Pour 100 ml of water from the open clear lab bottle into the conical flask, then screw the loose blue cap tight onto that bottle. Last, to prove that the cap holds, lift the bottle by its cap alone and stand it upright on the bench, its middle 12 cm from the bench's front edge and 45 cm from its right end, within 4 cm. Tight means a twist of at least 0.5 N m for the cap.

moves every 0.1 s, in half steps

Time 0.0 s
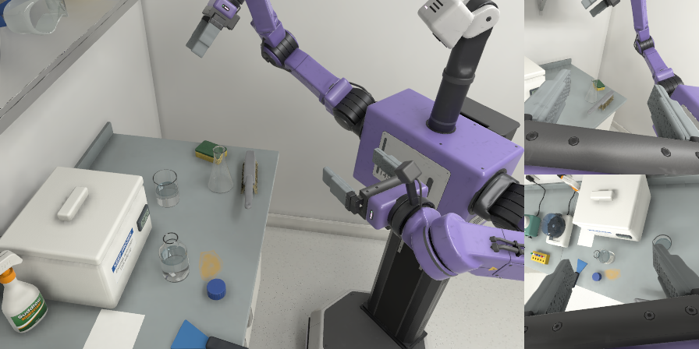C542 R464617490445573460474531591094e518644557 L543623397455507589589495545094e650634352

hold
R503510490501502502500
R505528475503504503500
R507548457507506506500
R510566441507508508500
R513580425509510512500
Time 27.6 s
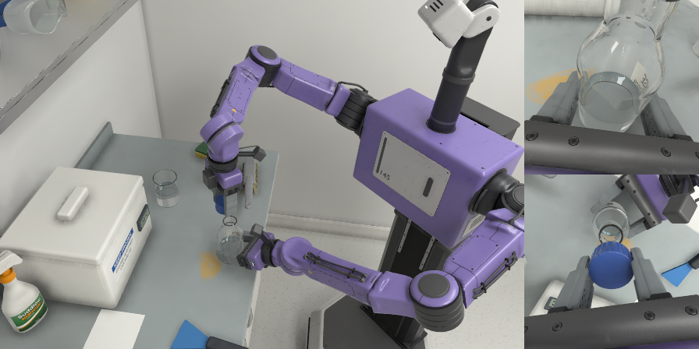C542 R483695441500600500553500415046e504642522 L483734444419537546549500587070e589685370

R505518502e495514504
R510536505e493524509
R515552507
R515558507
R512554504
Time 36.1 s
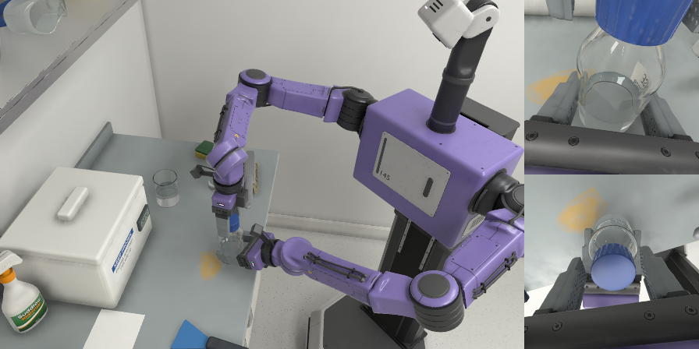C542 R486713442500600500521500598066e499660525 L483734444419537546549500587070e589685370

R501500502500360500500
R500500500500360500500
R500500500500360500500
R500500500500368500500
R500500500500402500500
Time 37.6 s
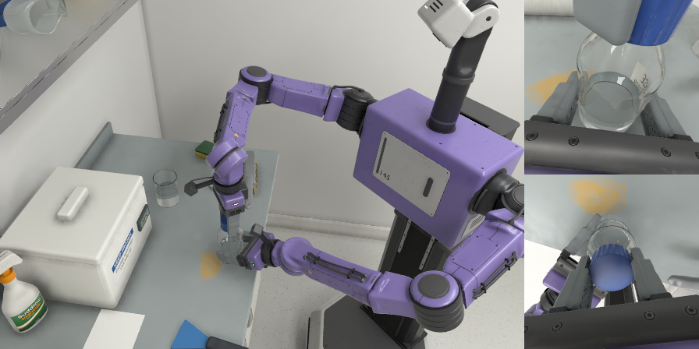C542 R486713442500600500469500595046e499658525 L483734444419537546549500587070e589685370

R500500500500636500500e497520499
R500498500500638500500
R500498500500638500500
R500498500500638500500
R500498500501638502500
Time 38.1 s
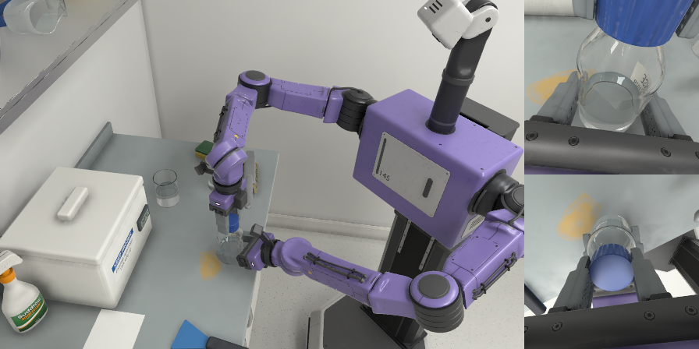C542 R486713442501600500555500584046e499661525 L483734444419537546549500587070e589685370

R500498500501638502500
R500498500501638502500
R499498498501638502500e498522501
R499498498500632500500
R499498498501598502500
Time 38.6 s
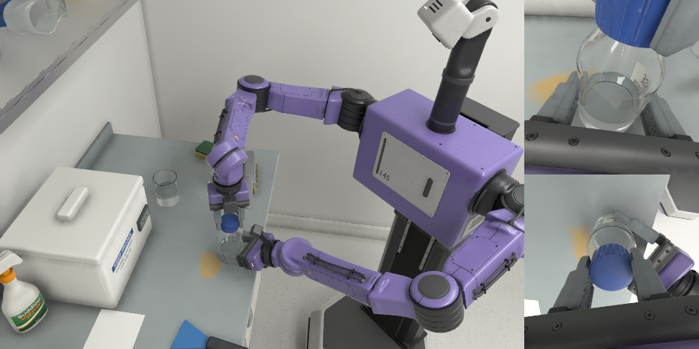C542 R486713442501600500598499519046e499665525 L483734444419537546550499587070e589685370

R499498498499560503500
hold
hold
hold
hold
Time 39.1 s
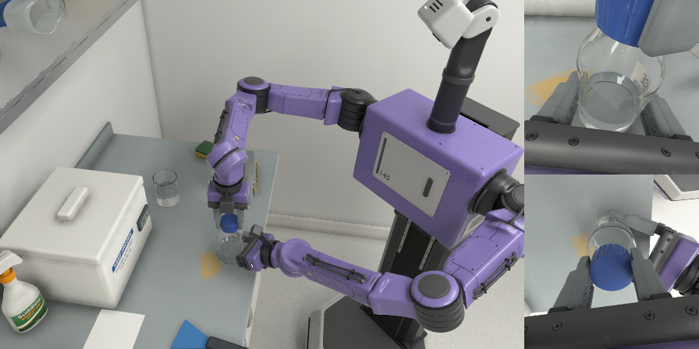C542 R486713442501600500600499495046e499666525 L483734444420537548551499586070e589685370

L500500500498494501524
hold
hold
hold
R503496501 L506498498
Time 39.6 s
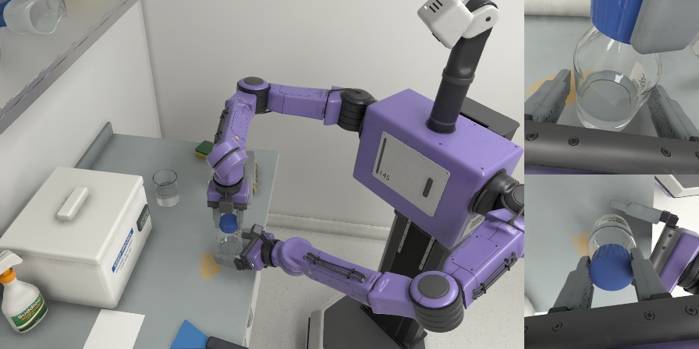C542 R485713442500600500600500493046e499666525 L483734444419537546549500587094e589685370

L523494487500500500500
L547488472
R502490499 L575476455499500498500
R502480499 L597462445499500496500
R502462499 L607444439495500493500
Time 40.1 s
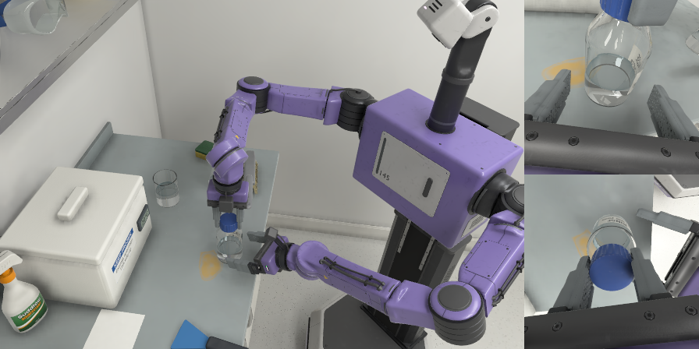C542 R485712442500600500600500493046e499666525 L494731437419538545549500587094e596682362

R503446501 L610428440495500491500
R501428502 L608414441493500488500
R498416505 L605406444493502486500e582338461
R491410510 L601402445492502484500
R484414519 L598402447492500484500
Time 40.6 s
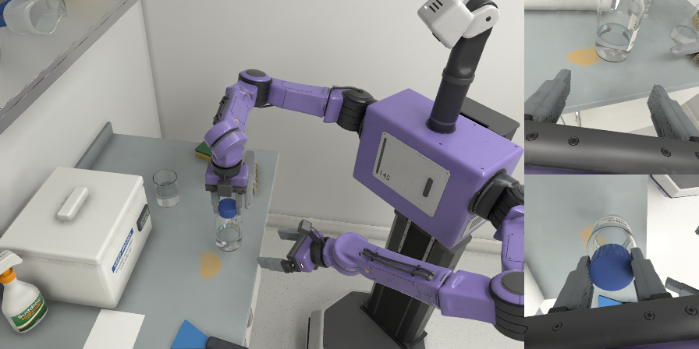C542 R485700443500600500600500493046e499660524 L512716427422545544550500587094e611658351

R474430529500500500500 L586412451492500484500
R465452539 L573426460493500488500
R460488542 L548450474
R460520542 L527472486498500494500
R466550536
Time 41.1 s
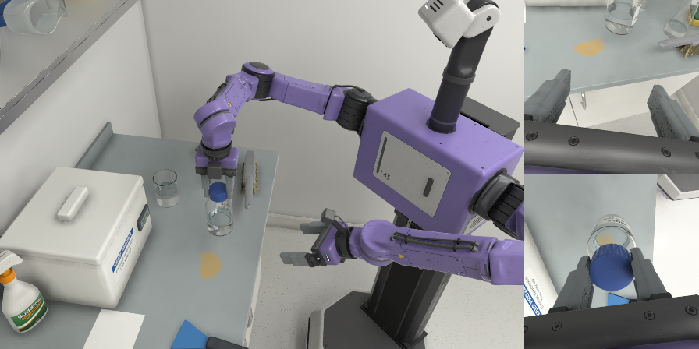C542 R479693449500600500600500493046e500656528 L525703420426552542549500587094e625636354

R474570527 L503496497
R484578519
R490578512
R496568506
R499558503
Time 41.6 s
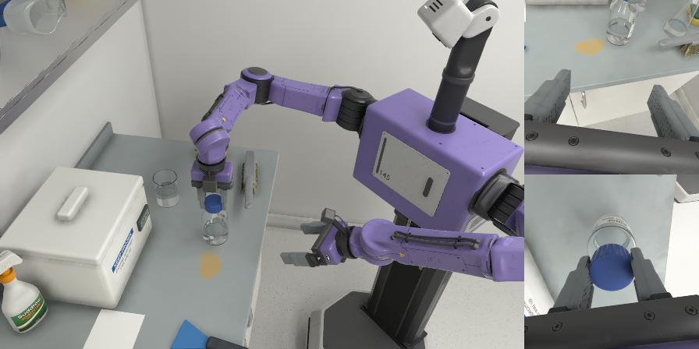C542 R475708453500600500600500493046e500662532 L525703420426553542549500587094e626634354

R501542502
R503528501
R502514499
hold
R502500499
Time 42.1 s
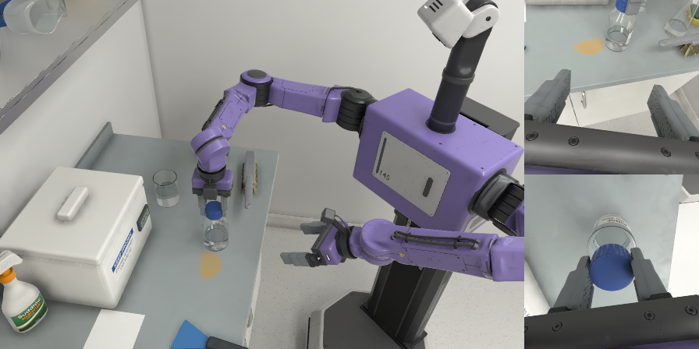C542 R475713453500600500600500493046e500665533 L525703420426553542549500587094e626634354

hold
hold
R500500500500500500540
R500500500500500500540
R501500502500500500528
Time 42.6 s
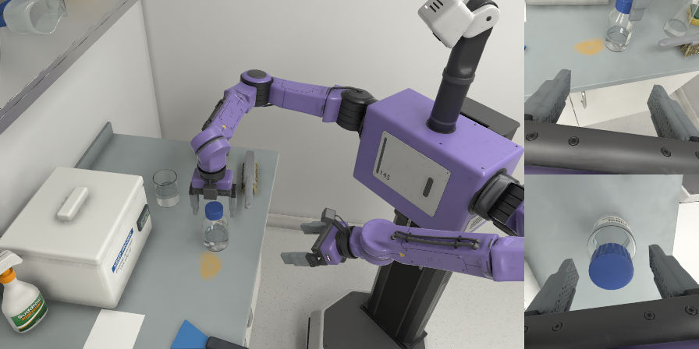C542 R475713453500600500600500493088e500665533 L525703420426553542549500587094e626634354

hold
hold
R500500500
R502486499
R502462499
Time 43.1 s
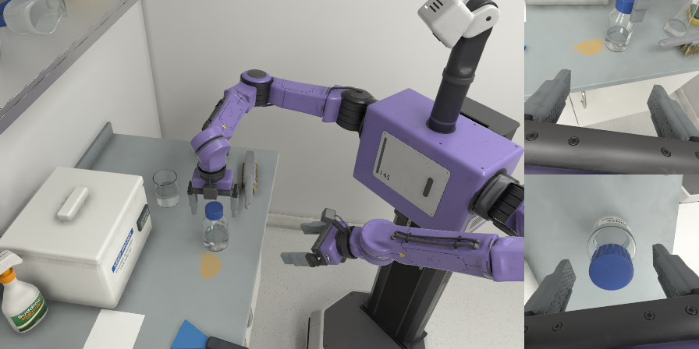C542 R475712453500600500600500493094e500665533 L525703420426553542549500587094e626634354

R505432502496500506500
R511404507490500514500
R520388514483500528500
R531380520475500541500e526488569
R541382525468500552500e534492581
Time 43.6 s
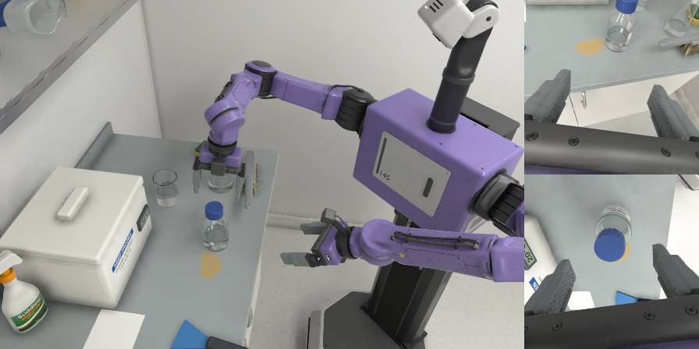C542 R477696454489599493599511492094e503660538 L525703420426553542550500587094e626634354

R545384530462500559500e541502587
R545392528463500556500e543498582
R541404525468500550500e540500575
R531428520475500537500e532500552
R519458512485500523500e519502529
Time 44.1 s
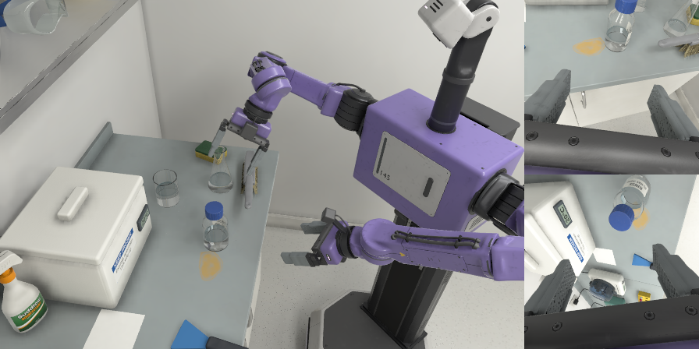C542 R486675460454584471589544486094e510660553 L525703420426553542550500587094e626634355

hold
hold
hold
hold
hold
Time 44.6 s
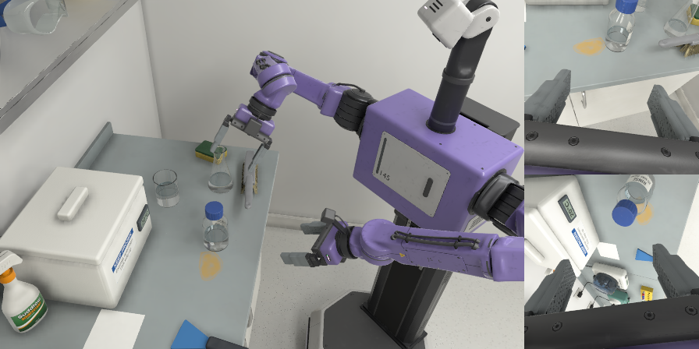C542 R486674460452582469588546485094e511660555 L525703420426553542549500587094e626634355

hold
hold
hold
hold
hold
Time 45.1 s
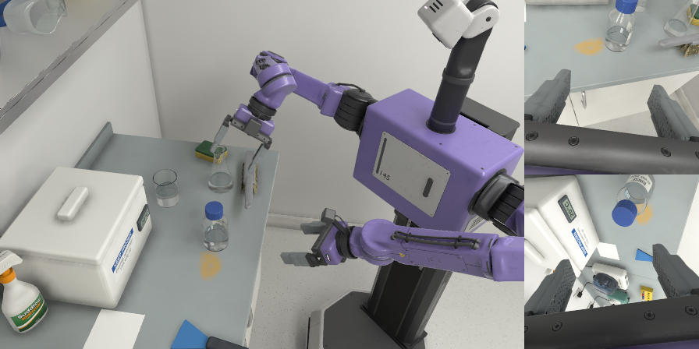C542 R486674460452582469588546485094e511660555 L525703420426553542549500587094e626634355

hold
hold
hold
hold
hold
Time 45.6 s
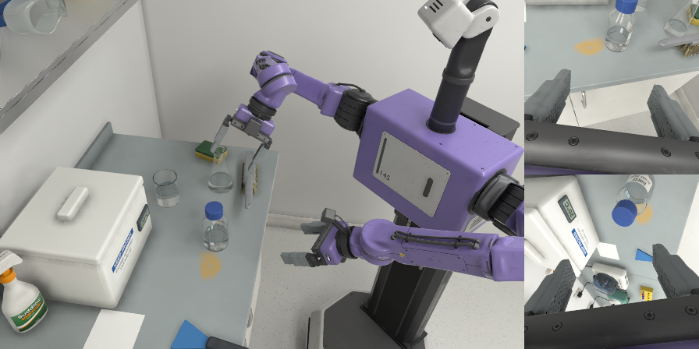C542 R486674460452582469588546485094e511660555 L525703420426553542549500587094e626634355

hold
hold
hold
hold
hold
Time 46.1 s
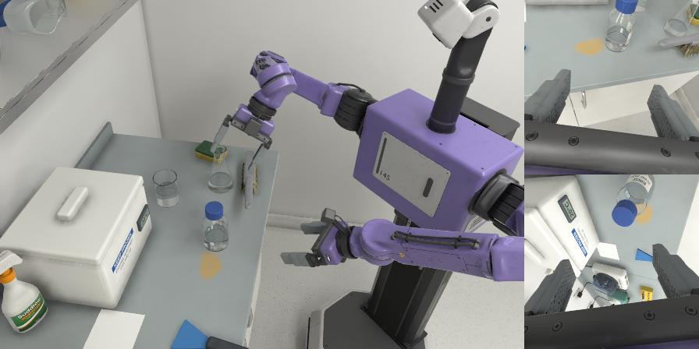C542 R486674460452582469588546485094e511660555 L525703420426553542549500587094e626634355

done
